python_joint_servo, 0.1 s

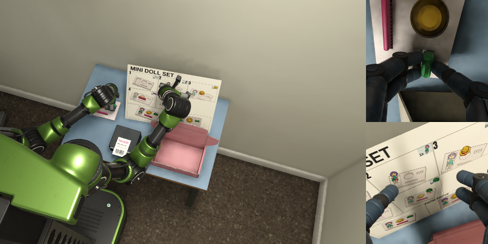R joints 30 18 121 52 -106 89, 582 -390 1081, 60 -14 -79, -23 -97 0, 71, tips 0 -45 145, 12 44 146, -12 43 146. L joints -39 19 83 -27 -73 -136, 542 -88 837, 0 0 -100, 100 7 0, 9, tips 0 13 145, 12 -12 147, -12 -13 146. Torso joints 626. Base. Camera -129 -522 2477, 38 5 -92, 27 -96 6
right.servo_j([0.532, 0.315, 2.116, 0.906, -1.857, 1.555])
right.gripper.move(0.071)
right.move_thumb(0.000, -0.045, 0.145)
right.move_index(0.012, 0.044, 0.146)
right.move_middle(-0.012, 0.043, 0.146)
left.servo_j([-0.677, 0.329, 1.457, -0.474, -1.267, -2.376])
left.gripper.move(0.009)
left.move_thumb(0.000, 0.013, 0.145)
left.move_index(0.012, -0.012, 0.147)
left.move_middle(-0.012, -0.013, 0.146)
torso.move(0.626)
base.move(0.000, 0.000, 0.000)

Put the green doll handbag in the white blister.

right.gripper.move(0.072)
right.move_middle(-0.012, 0.044, 0.146)
left.servo_j([-0.676, 0.329, 1.445, -0.476, -1.254, -2.370])
left.gripper.move(0.000)
left.move_thumb(0.000, 0.005, 0.142)
left.move_index(0.012, -0.005, 0.144)
left.move_middle(-0.012, -0.007, 0.143)
